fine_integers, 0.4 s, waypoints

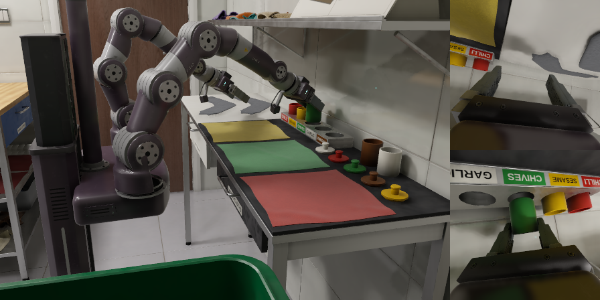R 654 6 945, 78 26 -56, -32 95 0, 50. L 483 282 934, 80 17 -58, -21 98 0, 94. Base. Camera 1 -1149 1208, 27 91 -31, 96 -29 0
65354,620,94467,-3478,21472,1849,5042,48294,28210,93392,-2324,21769,1163,9400,0,0,0

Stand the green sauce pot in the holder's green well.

65354,685,93509,-3447,21508,1702,4478,48299,28190,93395,-2322,21768,1165,9400,-4,0,0
